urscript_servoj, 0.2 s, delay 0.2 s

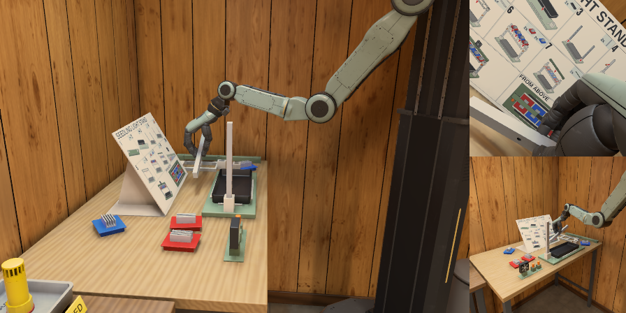R joints 47 29 74 10 -69 -24, 576 -463 131, -7 -5 -100, 91 -42 -4, 11, tips 21 40 148, 28 71 150, 5 70 149, -16 69 145. Torso joints 769. Base. Camera 1021 808 489, -41 -87 -27, -91 42 1
servoj([0.8164, 0.5113, 1.2849, 0.1670, -1.2116, -0.4190])
rq_move(231)
set_thumb([0.021, 0.040, 0.148])
set_index([0.028, 0.071, 0.150])
set_middle([0.005, 0.070, 0.149])
set_ring([-0.016, 0.069, 0.145])
set_torso([0.769])
set_base([0.000, 0.000, 0.0000])

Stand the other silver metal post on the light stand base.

servoj([0.7416, 0.4565, 1.5313, -0.1048, -1.3351, -0.4625])
rq_move(255)
set_thumb([0.020, 0.053, 0.144])
set_index([0.027, 0.062, 0.147])
set_middle([0.005, 0.066, 0.148])
set_ring([-0.016, 0.067, 0.145])
set_base([0.000, 0.000, -0.0001])
